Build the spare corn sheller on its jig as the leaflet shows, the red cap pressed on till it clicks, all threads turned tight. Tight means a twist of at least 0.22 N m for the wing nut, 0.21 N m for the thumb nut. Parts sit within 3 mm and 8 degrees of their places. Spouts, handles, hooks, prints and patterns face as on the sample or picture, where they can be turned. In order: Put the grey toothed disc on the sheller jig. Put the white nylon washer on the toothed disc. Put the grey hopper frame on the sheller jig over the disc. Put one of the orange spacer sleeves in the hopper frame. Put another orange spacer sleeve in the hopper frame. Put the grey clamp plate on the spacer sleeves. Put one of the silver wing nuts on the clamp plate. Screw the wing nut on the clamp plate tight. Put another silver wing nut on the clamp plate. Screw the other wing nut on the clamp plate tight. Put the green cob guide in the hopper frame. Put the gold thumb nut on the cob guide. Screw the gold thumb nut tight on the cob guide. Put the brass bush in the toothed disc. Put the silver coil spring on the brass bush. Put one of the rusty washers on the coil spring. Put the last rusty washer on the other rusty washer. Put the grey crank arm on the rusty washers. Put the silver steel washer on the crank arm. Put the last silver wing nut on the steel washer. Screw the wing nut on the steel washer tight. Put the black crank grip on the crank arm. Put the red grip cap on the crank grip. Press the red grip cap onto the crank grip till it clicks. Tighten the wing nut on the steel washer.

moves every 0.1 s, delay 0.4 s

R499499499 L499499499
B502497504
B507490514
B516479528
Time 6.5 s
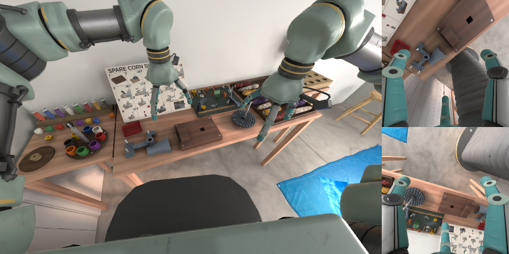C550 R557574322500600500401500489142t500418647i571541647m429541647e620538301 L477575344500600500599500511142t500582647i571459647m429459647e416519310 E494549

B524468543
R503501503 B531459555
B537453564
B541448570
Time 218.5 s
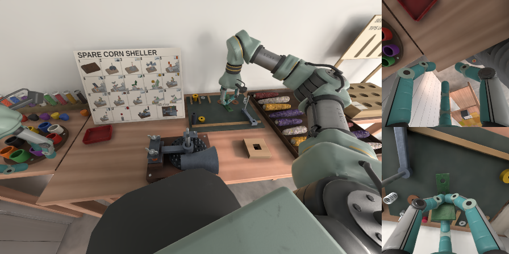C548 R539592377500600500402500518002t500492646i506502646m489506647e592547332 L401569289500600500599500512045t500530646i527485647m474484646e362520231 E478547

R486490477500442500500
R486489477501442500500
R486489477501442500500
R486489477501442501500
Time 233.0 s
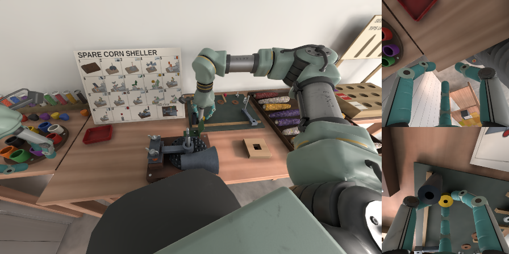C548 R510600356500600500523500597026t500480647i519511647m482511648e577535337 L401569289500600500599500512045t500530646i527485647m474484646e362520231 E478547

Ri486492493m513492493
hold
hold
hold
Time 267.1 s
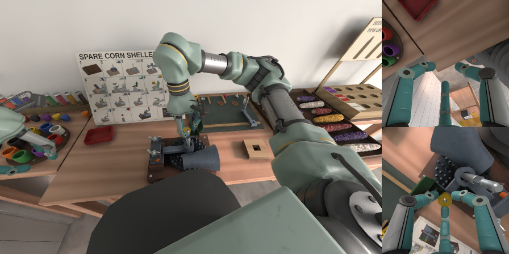C547 R496585327512599491408507461030t500476647i519511646m480510646e556544346 L403571291500600500599500512045t500530646i527485647m474484646e364522234 E478547

R501499499492429506500m500501500
R501499499492429506500
R501499499492428506500
R501499500492428507500
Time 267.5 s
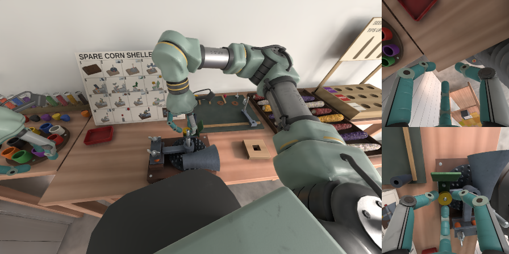C547 R496584327512599491467496406032t500476647i520512647m479511647e557537345 L403571291500600500599500512045t500530646i527485647m474484646e364522234 E478547

R501498500492428507500
R501498499492428506500
R501499499492428506500
R500499499492428506500
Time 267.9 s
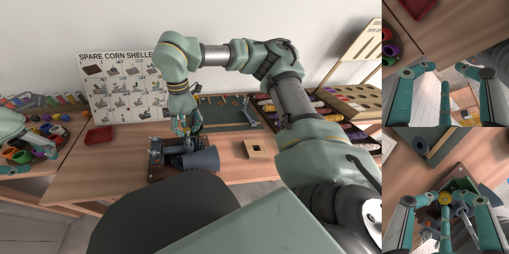C547 R496585327512599492547487413033t500476647i521512647m479512647e557533344 L403572291500600500599500512045t500530646i527485647m474484646e364522234 E478547

R501500499492429506500
R501501499492429506500
R502503498492428506500
R502505498492428506500
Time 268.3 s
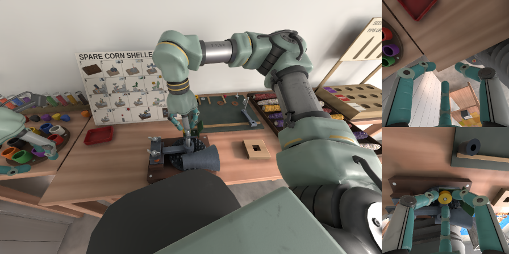C547 R496584327511599492597487478033t500476647i521512647m479512647e558528343 L403572291500600500599500512045t500530646i527485647m474484646e364522234 E478547

R502506498492432506500
R501504498494452505500
R501502499497474503500
Rm498503501
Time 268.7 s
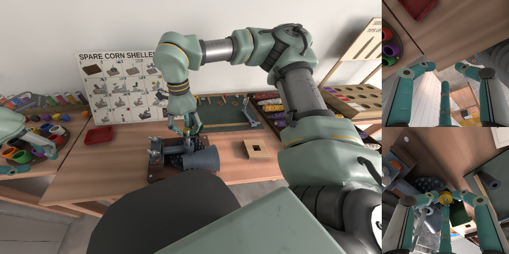C547 R496585327511599492588494548033t500476647i521512647m479512647e559525342 L403572291500600500599500512045t500530646i527485647m474484646e364522234 E478547

hold
R502500500500500500500
Rm498504501
hold
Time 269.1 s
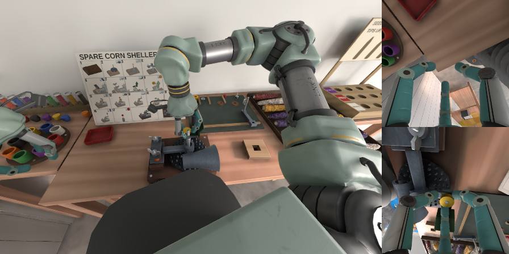C547 R496587326511599491533505594032t500476647i521512647m480510646e559524341 L403572291500600500599500512045t500530646i527485647m474484646e364522234 E478547

Rt500505500i495497500m500502501
Rm500502500
Rt500505500i495497499
Rt500502499i495497498m504499499
Rt500509495i486492492m514494494
Rt500517491i476487485m524488487
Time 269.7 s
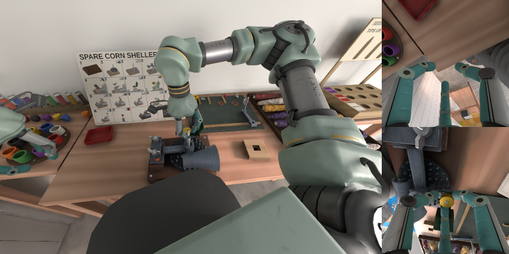C547 R496587326511599492531505595030t500477647i520512647m480510646e559524341 L403572291500600500599500512045t500530646i527485647m474484646e364522234 E478547

Rt500520488i471484480m528486482
Ri472485481
hold
hold
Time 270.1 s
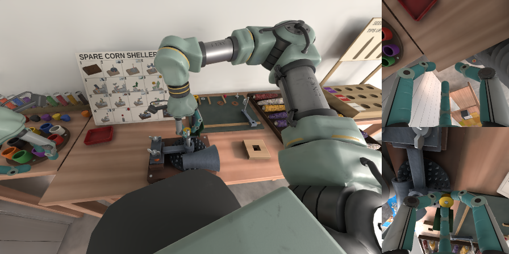C547 R496587327511599492531504595025t500482646i519510647m481509646e559524341 L403572291500600500599500512045t500530646i527485647m474484646e364522234 E478547

R501500500501512500500t500519490
R501500500503531498500
R501500500506550497500e500511503
R502500499507561496500i471488482m527485482
R502500499507564495500
R502499499507564495500i470490482m526483482
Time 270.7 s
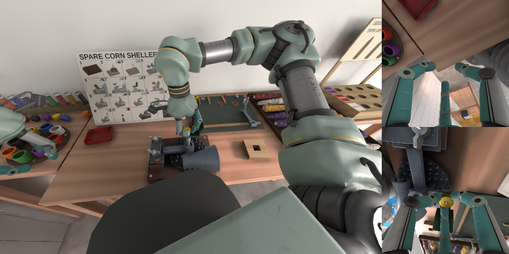C547 R496587327511599492534504594022t500483645i518509646m482509646e559524341 L403572291500600500599500512045t500530646i527485647m474484646e364522234 E478547

R502500499507564494500
R502500499507565494500
R502500499507565494500t500518490i469491482m525482482
R502500498507565495500
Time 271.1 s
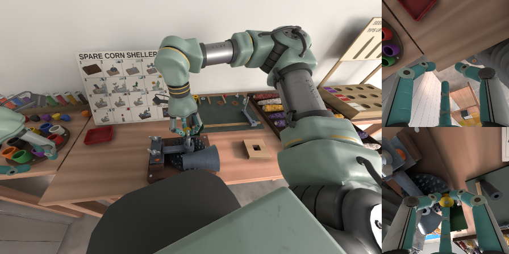C547 R496587327510599492582496557022t500483645i519506646m483511645e559527342 L403571291500600500599500512045t500530646i527485647m474484646e364522234 E478547

R502499498507564494500
R502500498507564494500i468491481m524480482
R502500498507564494500e495513503
R501500498508565494500
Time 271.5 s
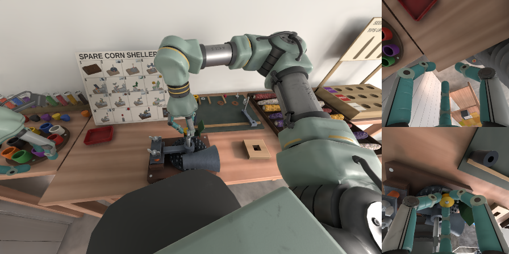C547 R496587327511599492598488486022t500484644i519507646m483511645e559530343 L403571291500600500599500512045t500530646i527485647m474484646e364522234 E478547

R501499498507565494500t500516491i467491479
R501500498507565494500
R500500498507565494500
R500500498507565494500t501517492i466492479m522479483
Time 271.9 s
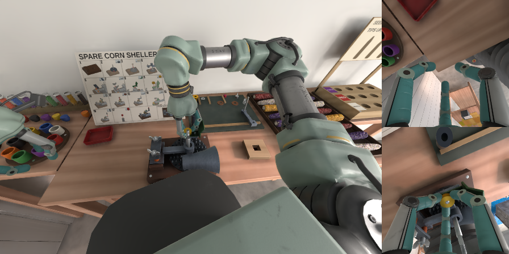C547 R496587327511599492562487423022t500484644i519508647m484511645e559533344 L403571291500600500599500512045t500530646i527485647m474484646e364522234 E478547

R500499498506553495500e494516503
R500499498503534496500t501517492i463496479m519478485
Rt501517491i463499479m518476485
Rt501517491i462500479m517475485
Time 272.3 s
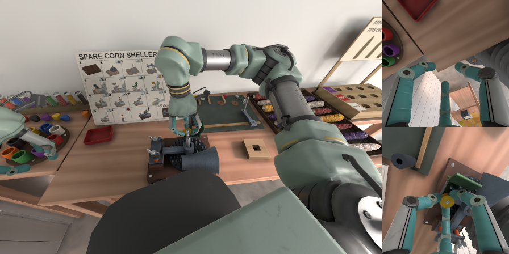C547 R496587327511599492501492400022t500484644i520507647m484511644e558538344 L403571291500600500599500512045t500530646i527485647m474484646e364522234 E478547

Rt501517490m517474484
Rt501517491i462501478m517473484
Rt501513494i469499484m516480488
Rt500504498i490498496m505493497
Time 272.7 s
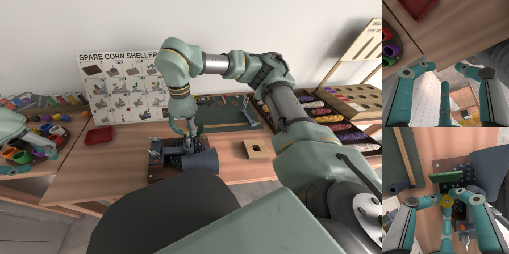C547 R496587327511599492447499415022t500483645i521503647m487513644e557542345 L403572291500600500599500512045t500530646i527485647m474484646e364522234 E478547

Rt500499500i501500500m499500500
Rt500498500i501502500m498501500
Rt500497500i501503500m497501501
Ri501503500m497501501
Rm498501500
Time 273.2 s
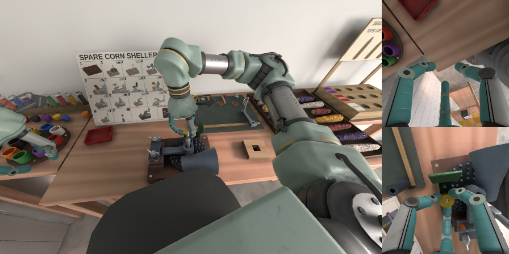C547 R496587327511599492447499415023t500483645i522503647m487513644e557543345 L403572291500600500599500512045t500530646i527485647m474484646e364522234 E478547

Rt500499500m499500500
Rm501499500
hold
R501499499501503500500
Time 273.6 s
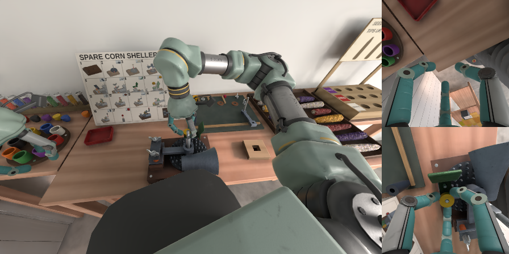C547 R496587327512599491446499416029t500479645i524505647m484514644e556542345 L403572291500600500599500512045t500530646i527485647m474484646e364522234 E478547

R501499499503521499500
R501499499505541497500
R501500499506557496500
R501500500507563495500
R501499499507564495500t500499500i501502499m499500500
R501499499507561495500
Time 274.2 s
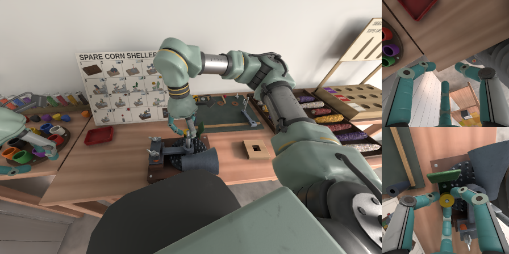C547 R496587327512599491445500417030t500479645i525506647m484514644e556543345 L403572291500600500599500512045t500530646i527485647m474484646e364522234 E478547

R500499499505544496500i501501500
hold
hold
R501499498
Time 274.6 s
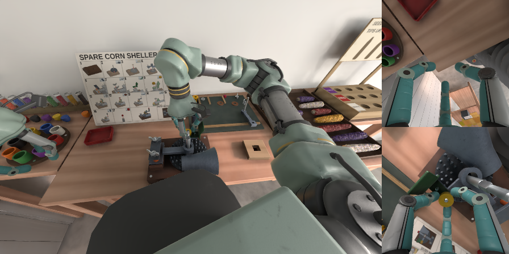C547 R496588327511599491407508465030t500478645i525506647m484514644e556548346 L403572291500600500599500512045t500530646i527485647m474484646e364522234 E478547

hold
Rt500501500
Rt500496502i491503500m498497503
hold
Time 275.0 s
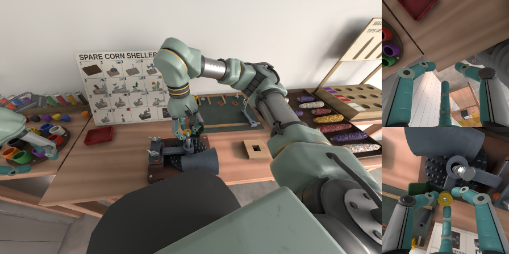C547 R496588327511599491402513513032t500477645i526508647m484514644e554550346 L403572291500600500599500512045t500530646i527485647m474484646e364522234 E478547

Rm500497502
Rt500502500i495498498m503497498
Rt500508497i488493494m510493494
Rt500514494i482490489m516490490
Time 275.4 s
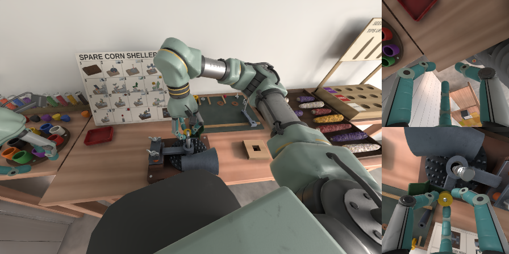C547 R496588327511599491402512513031t500477645i524508647m483513645e555550346 L403572291500600500599500512045t500530646i527485647m474484646e364522233 E478547

Rm512493492
Ri483489491m511494494
hold
Ri484489491
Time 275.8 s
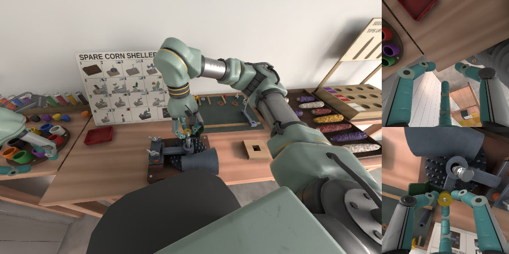C547 R496588327512599491402513513024t500478645i519510647m486508644e554550346 L403572291500600500599500512045t500530646i527485647m474484646e364522234 E478547

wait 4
Ri484488491
hold
hold
R500499501
R500499503i485487491m510494495
hold
hold
Ri483488490m508495495
hold
hold
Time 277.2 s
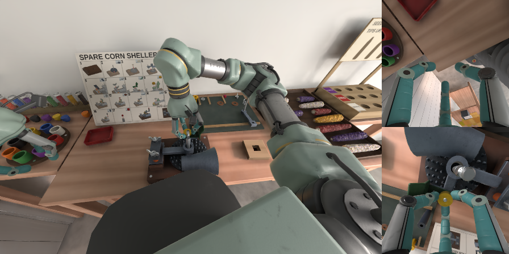C547 R496588327512599491402513512023t500478645i520509646m487507644e555550346 L403572291500600500599500512045t500530646i527485647m474484646e364522234 E478547

hold
Rt500513494i484487490
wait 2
R500498503
R500498504
hold
R500499503i483486490m507495496
hold
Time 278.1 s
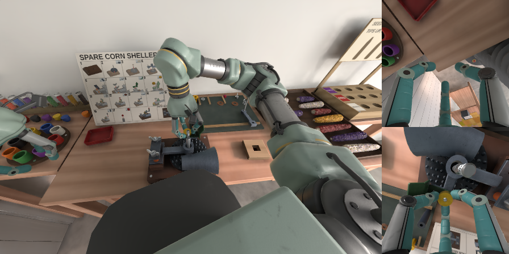C547 R496588327512599491402513513023t500478645i521508646m488507643e555550346 L403572291500600500599500512045t500530646i527485647m474484646e364522234 E478547

hold
hold
hold
hold
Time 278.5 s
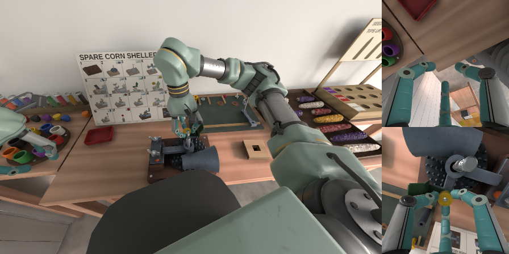C547 R496588328512599491402513513023t500478645i521508646m488508643e555550346 L403572291500600500599500512045t500530646i527485647m474484646e364522234 E478547

Rt500514494m506495497
hold
hold
Rt500507497i491493495m503498498
Rt500500499i499500500m500500499
Rt500499500i501501500m499501500
Rt500499500i501500500m498501500
R501499500t500499500
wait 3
Ri498500499
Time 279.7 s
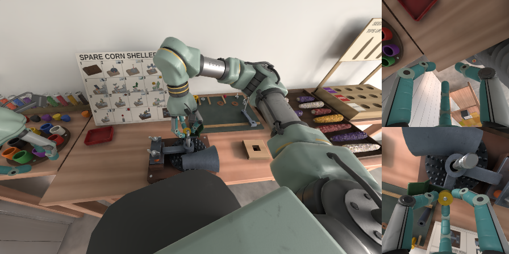C547 R495588329512599491402513513027t500477645i524509647m487508644e555549346 L403572291500600500599500512045t500530646i527485647m474484646e364522234 E478547

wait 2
R501488500t500491501i504504499m491505501
R501477500t500488501i505506499m489506502
R503463502t500487502i504507500m490505502
R505457504t500498501i502504501m494503502
R511460513501500501500t500503501i500501501
R517469523502500502500t500504500m498501501e524469491
R524486537502500504500
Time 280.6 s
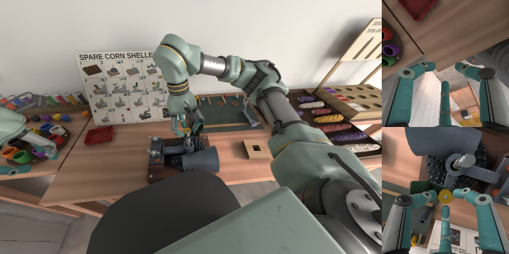C547 R495585329512599491402513512040t500469646i526512646m480512645e555547346 L403572291500600500599500512045t500530646i527485647m474484646e364522234 E478547

R529500547503500504500
R531510555503501505500
R529515559504500505500
R523518561504500505500
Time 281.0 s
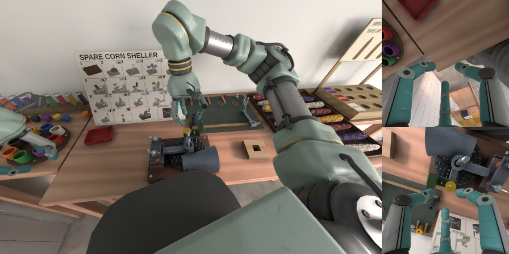C547 R498572333511599492401512512047t500468647i528516647m474515647e558536344 L403572291500600501599500512045t500530646i527485647m474484646e364522234 E478547

R517518563505500505500
R510518564505500505500
R504518564505500505500
R498518564504500504500
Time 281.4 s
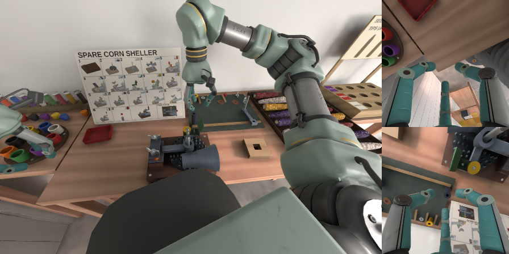C548 R505571348505600495401506513047t500468647i528516647m473516647e568533339 L401569289500600500599500512045t500530646i527485647m474484646e362520231 E478547

R492517563504500504500
R488516560504500504500
R487515554504500504500
R490516538503500503500
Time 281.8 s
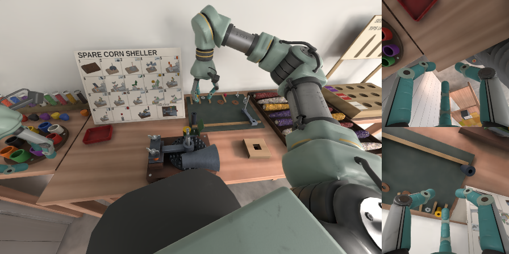C548 R509578370499600499401499513047t500468647i528516647m473516647e570537339 L401569289500600500599500512045t500530646i527485647m474484646e362520231 E478547

R493515523503500502500
R496511509
hold
hold
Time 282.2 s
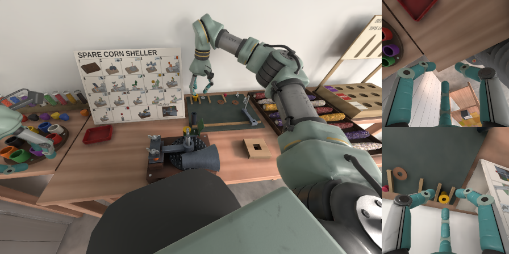C548 R506584390494600503401494513047t500468647i528516647m473516647e560539342 L401569289500600500599500512045t500530646i527485647m474484646e362520231 E478547

hold
hold
hold
hold
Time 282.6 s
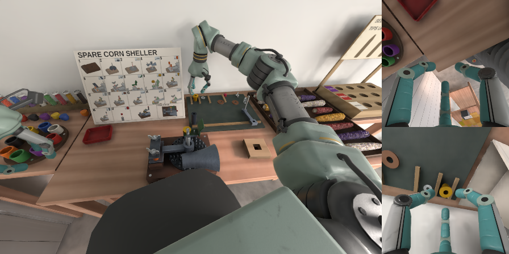C548 R504588397493600505401492513047t500468647i528516647m473516647e556542343 L401569289500600500599500512045t500530646i527485647m474484646e362520231 E478547

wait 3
R501507497
R501515497
R501521497
R501519498
R501512498
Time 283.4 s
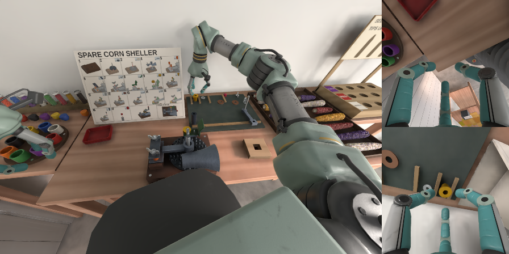C548 R504588397493600505401492513047t500468647i528516647m473516647e556542343 L401569289500600500599500512045t500530646i527485647m474484646e362520231 E478547

hold
R500500499
hold
hold
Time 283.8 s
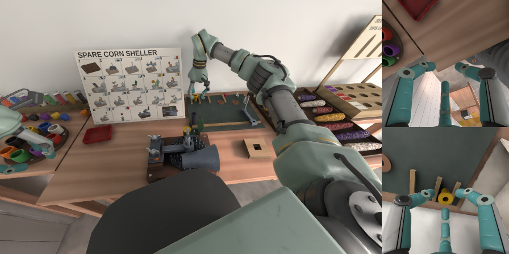C548 R504595396493600505401492513047t500468647i528516647m473516647e557546343 L401569289500600500599500512045t500530646i527485647m474484646e362520231 E478547

hold
Rt500505500i495498500m505497500
hold
Rt500505500i495497500m505497500
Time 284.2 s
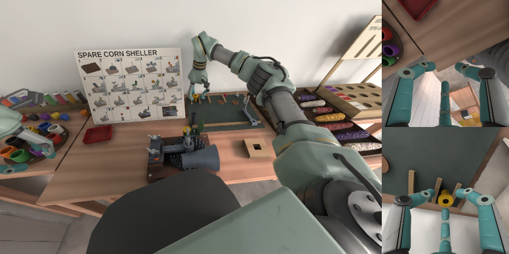C548 R503596396493600505401492513047t500468647i528516647m473516647e557547343 L401569289500600500599500512045t500530646i527485647m474484646e362520231 E478547

Rt500505500i495497500m505497500
Rt500505500i496497500m505497500
Rt500505500i495497500m505497500
Rt500505500i495497500m505497500
Rt500501499i498499499m502498499
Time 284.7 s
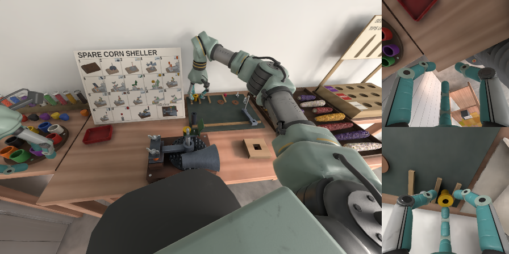C548 R503596396493600505401492513037t500473647i523514647m478513647e557547343 L401569289500600500599500512045t500530646i527485647m474484646e362520231 E478547

Rt500504498i494497497m507496496
Rt500508496i490494495m511494494
Rt500510496i489493494m512493494
hold
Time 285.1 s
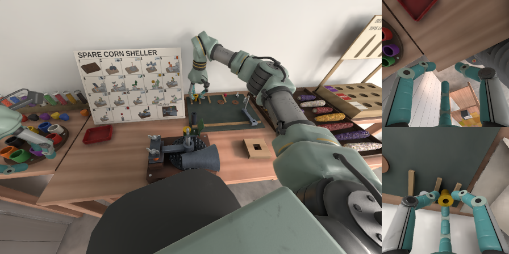C548 R503596396493600505401492513028t500478647i519511648m482511648e557547343 L401569289500600500599500512045t500530646i527485647m474484646e362520231 E478547

Rm511494495
Rt500508497i489494495
Rm511495495
hold
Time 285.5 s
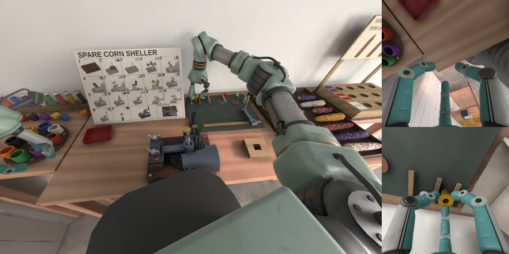C548 R504596396493600505401492513026t500479646i519510646m483510646e557547343 L401569289500600500599500512045t500530646i527485647m474484646e362520231 E478547

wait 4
R501489497
R500479493
R499470480500499500500
R497467465500498500500
R496467450499497500500
R495467441499496500500
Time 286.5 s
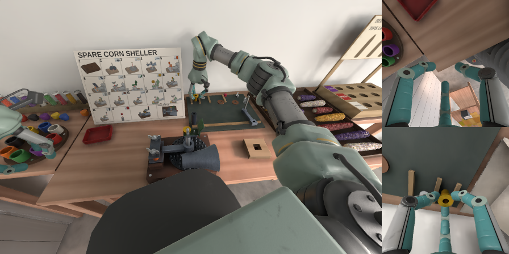C548 R504595396493600505401492513026t500479646i518511646m483509646e557547343 L401569289500600500599500512045t500530646i527485647m474484646e362520231 E478547

R495469436499495500500
R495469435500495500500
R495470434500495500500i490493495m512496495
R494469434499496500500
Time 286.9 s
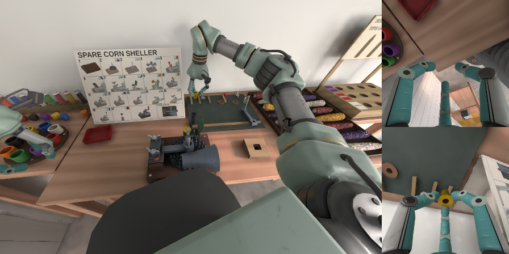C548 R503585387493600505401492511026t500479646i518511646m483509646e562542342 L401569289500600500599500512045t500530646i527485647m474484646e362520231 E478547

R494469434499496500500
R494469434499496500500
R494469434499495500500
R494469434499495500500
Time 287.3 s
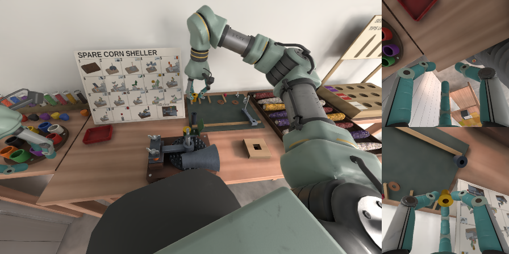C548 R501575366492600505400492505026t500479646i518510646m483510646e569537340 L401569289500600500599500512045t500530646i527485647m474484646e362520231 E478547

R494469435499495500500e480488502
R494469436499495500500e475486502
R494471439499496500500
R495475445499496500500
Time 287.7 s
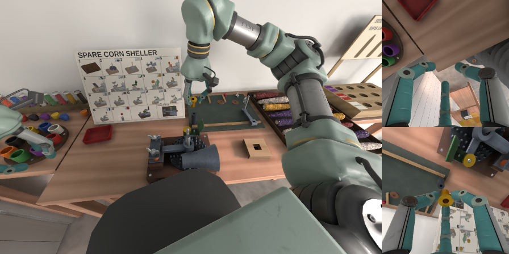C548 R499566344492600505400492501026t500479646i519510646m483510646e569532339 L401569289500600500599500512045t500530646i527485647m474484646e362520231 E478547

R497487459i488494494m510494495
R499498474
R500504488
hold
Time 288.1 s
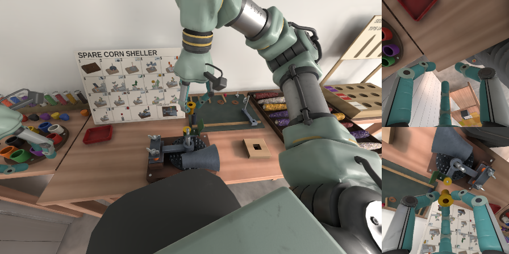C548 R497556323492600504400492495026t500479646i519510646m483510646e562527339 L401569289500600500599500512045t500530646i527485647m474484646e362520231 E478547

hold
hold
R501499499
hold
